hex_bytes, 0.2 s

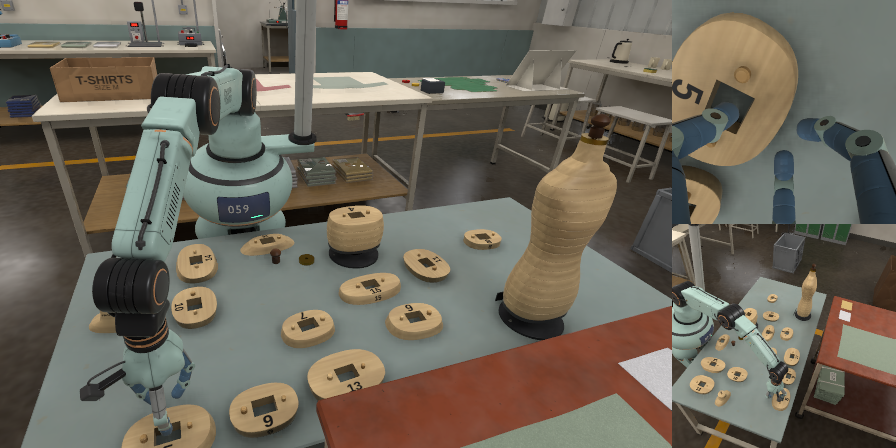R -266 599 446, -2 100 5, -36 -6 93, 45, tips 0 -51 147, 18 11 147, -18 10 146. Base. Camera 635, 2 49 87, 100 -3 0

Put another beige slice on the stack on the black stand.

7FE7F88877F17F6800ADA800800800800800800800800800800800800
